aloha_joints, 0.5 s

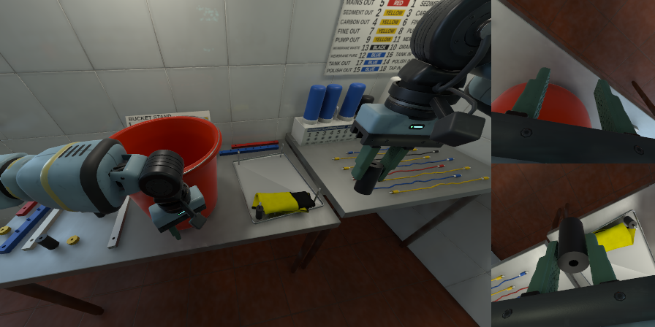R joints 135 51 -83 114 -67 106 -109, 404 -231 404, 0 0 -100, 6 100 0, 29. L joints 116 42 -99 121 88 -83 115, 408 156 191, 2 0 -100, -58 81 -1, 52. Torso joints 442. Base. Head 0 40. Camera 179 0 614, 77 0 -64, 0 -100 0
[2.018, 0.727, -1.724, 2.118, 1.530, -1.443, 2.015, 0.47, 2.348, 0.887, -1.447, 1.997, -1.162, 1.844, -1.898, 0.27, 0.442, 0.000, 0.000, 0.000, 0.001, 0.697]

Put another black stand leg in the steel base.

[2.031, 1.151, -1.765, 2.425, 1.481, -1.460, 1.900, 0.47, 2.348, 0.887, -1.447, 1.997, -1.162, 1.844, -1.897, 0.18, 0.442, 0.000, 0.000, 0.000, 0.002, 0.697]
